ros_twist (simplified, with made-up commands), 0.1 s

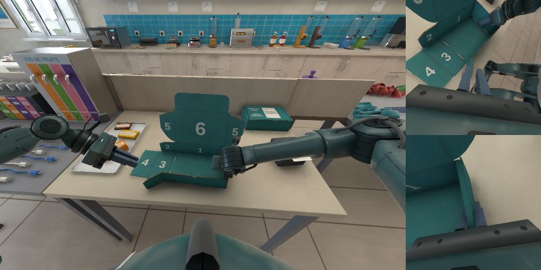R 469 -96 23, 49 -7 -87, -14 -99 0, 9. L 406 225 144, 8 -71 -70, -93 -32 21, 13. Base. Head 0 40. Camera 114 0 501, 77 0 -64, 0 -100 0

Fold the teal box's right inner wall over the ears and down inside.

right_twist: {linear: {x: 0.000, y: 0.000, z: 0.000}, angular: {x: 0.00, y: 0.00, z: 0.00}}
right_gripper: {position: 0.000}
left_twist: {linear: {x: -0.161, y: -0.054, z: -0.152}, angular: {x: -0.03, y: 0.11, z: 0.49}}
left_gripper: {position: 0.013}
cmd_vel: {linear: {x: 0.000, y: 0.000}, angular: {z: 0.00}}
head: {pan: 0.00, tilt: 0.00}
